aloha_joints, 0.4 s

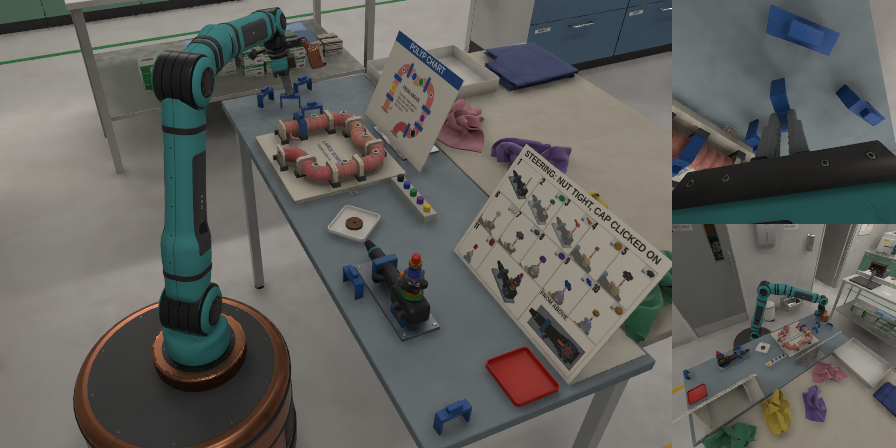R joints -32 11 92 -12 75 78, 690 344 918, 15 -15 -98, 68 74 -1, 11. Base. Camera -420 -1108 1848, 52 58 -63, 74 -67 0
[-0.565, 0.189, 1.601, -0.215, 1.304, 1.360, 0.10, 0.000, 0.000, 0.000]

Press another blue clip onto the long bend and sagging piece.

[-0.493, 0.121, 1.563, -0.201, 1.380, 1.212, 0.00, 0.000, 0.000, 0.000]
